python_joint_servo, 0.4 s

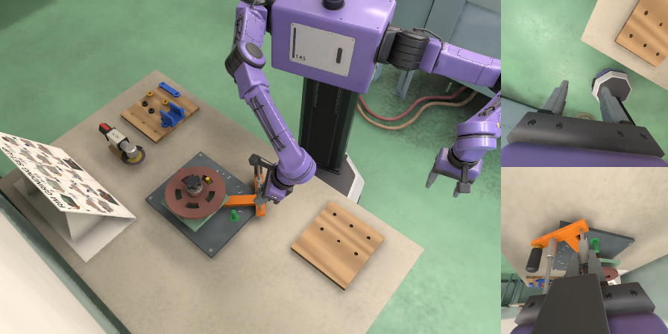R joints 102 -15 59 46 64 115 93, 581 2 936, 11 -46 -88, 97 23 -1, 18. L joints 117 93 77 113 -39 -130 -112, 401 451 1022, 0 0 -100, 1 -100 0, 59. Torso joints 736. Base. Camera 1121 276 1965, -50 -28 -82, -43 90 -4
right.servo_j([1.776, -0.256, 1.023, 0.799, 1.117, 1.999, 1.630])
right.gripper.move(0.018)
left.servo_j([2.045, 1.621, 1.338, 1.967, -0.678, -2.266, -1.956])
left.gripper.move(0.059)
torso.move(0.736)
base.move(0.000, 0.000, 0.000)

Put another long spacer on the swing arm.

right.servo_j([1.691, -0.268, 1.013, 0.768, 1.095, 1.937, 1.678])
right.gripper.move(0.000)
